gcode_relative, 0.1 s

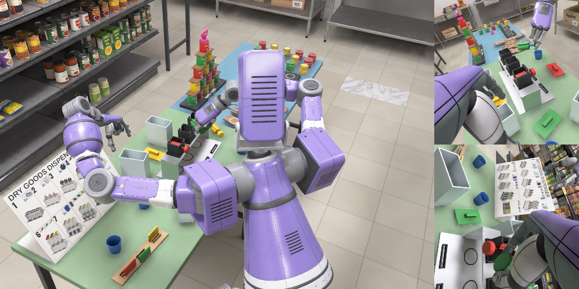R 537 -17 240, 37 3 -93, -9 100 0, 18, tips 16 23 124, 16 66 125, 7 45 63, -10 44 56. L 521 323 310, -23 -18 -95, -60 80 0, 55, tips 15 1 124, 15 -94 125, 6 -43 74, -10 -40 66. Base. Camera -666 560 1248, 68 -37 -63, -46 -89 3

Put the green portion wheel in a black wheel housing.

T1 G91 G1 X0.0 Y0.0 Z0.0 A0.0 B0.0 C0.0 S2.5
M100 (base) 1.9 -12.1 1.2
